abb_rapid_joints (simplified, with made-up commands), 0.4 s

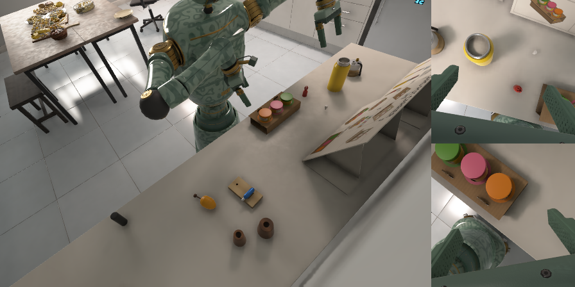R joints 106 39 -78 136 -125 99 17, 398 -69 190, 24 29 -92, 77 -64 0, 110. L joints 151 75 -115 125 -120 104 21, 468 346 265, 42 3 -91, 9 -100 1, 110. Torso joints 237. Base. Camera 909 -537 762, -55 30 -78, 62 77 -14
T_ROB_R: MoveAbsJ [106.1,39.1,-78.1,135.7,-124.8,99.2,17.1], v10, fine, tool0;
T_ROB_R: g_MoveTo 109.7;
T_ROB_L: MoveAbsJ [151.0,74.7,-115.2,124.9,-120.2,104.0,20.9], v10, fine, tool0;
T_ROB_L: g_MoveTo 109.8;
Set_torso [237.0];
Set_base [0.0,0.0,0.0];

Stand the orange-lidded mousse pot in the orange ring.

Stop;
